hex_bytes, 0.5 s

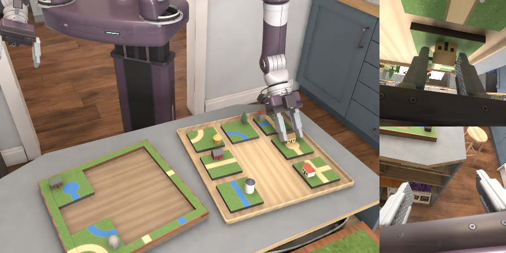R -507 477 946, 23 50 -84, -77 -43 -47, 94. L 298 650 801, 23 74 -63, 94 0 34, 41. Base. Camera 688, 0 61 79, 100 0 0

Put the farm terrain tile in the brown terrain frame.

8008008008008008000008088008127FB819805FD2800800800
